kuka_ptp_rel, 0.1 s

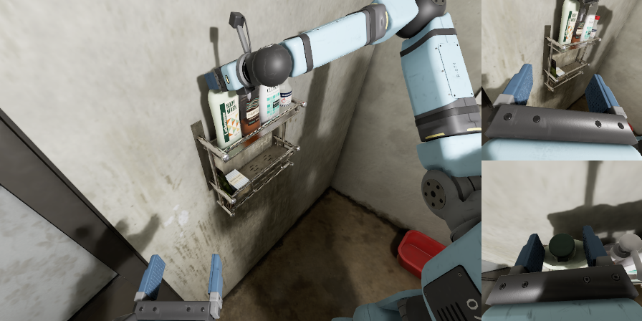R joints -7 129 20 113 59 -73 -90, 571 -527 1642, 68 -64 -34, -68 -73 0, 60. L joints 96 24 -89 93 -3 20 -81, 600 -105 1527, 1 -100 0, -100 -1 0, 82. Torso joints 546. Camera 486 16 1867, 8 -72 -69, -100 -3 -8

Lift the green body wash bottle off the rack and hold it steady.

R: PTP_REL {A1 -0.08, A2 0.08, A3 0.05, A4 -0.06, A5 0.03, A6 0.02, A7 0.02}
